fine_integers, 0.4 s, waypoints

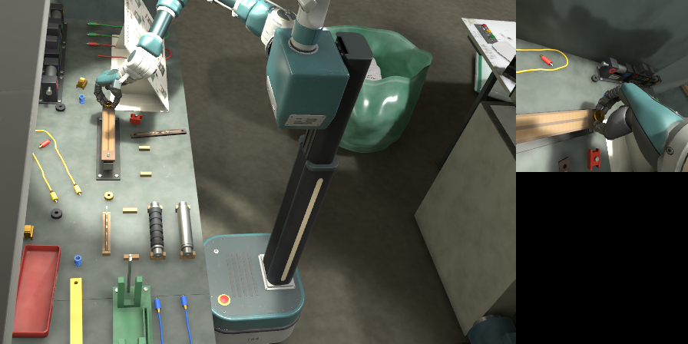R 542 -219 94, -1 0 -100, 81 -58 -1, 19, tips 15 29 124, 24 63 125, 6 63 126, -10 40 61, -21 40 55. Base. Camera 574 1259 1389, -25 -65 -72, -97 18 18
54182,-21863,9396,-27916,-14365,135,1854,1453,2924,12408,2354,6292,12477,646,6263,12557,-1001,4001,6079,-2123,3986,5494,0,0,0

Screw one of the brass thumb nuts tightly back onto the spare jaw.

54382,-21885,9404,-31425,-958,153,328,1693,4693,11908,2247,5564,12264,584,5391,12149,-996,4108,5706,-2141,4090,5229,-5,-4,-1
